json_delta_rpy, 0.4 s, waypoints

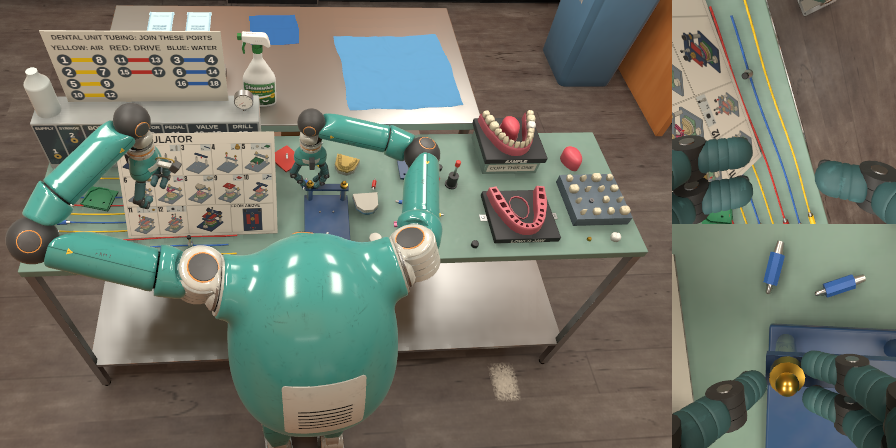R 463 -65 97, 0 0 -100, -3 -100 0, 20, tips 0 -19 146, 12 18 146, -12 18 147. L 289 331 310, 0 0 -100, -91 41 0, 32, tips 0 25 129, 12 -24 130, -12 -24 130. Base. Camera -617 119 1387, 57 -15 -81, -17 -98 6

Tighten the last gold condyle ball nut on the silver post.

{"right": {"position": {"x": -1.8, "y": -0.8, "z": 0.7}, "rotation": {"roll": 0.0, "pitch": 0.0, "yaw": 51.6}, "thumb": {"thumb_x": 0.0, "thumb_y": 0.6, "thumb_z": 0.0}, "index": {"index_x": 0.0, "index_y": 0.1, "index_z": -0.1}, "middle": {"middle_x": 0.0, "middle_y": 0.0, "middle_z": 0.1}}, "left": {"position": {"x": -0.2, "y": -0.2, "z": -0.2}, "thumb": {"thumb_x": 0.0, "thumb_y": 0.6, "thumb_z": 0.1}, "index": {"index_x": 0.0, "index_y": 0.1, "index_z": 0.1}, "middle": {"middle_x": 0.0, "middle_y": -0.7, "middle_z": 0.0}}, "base": {"forward": 0.2, "left": -0.2, "turn_left": 0.0}}
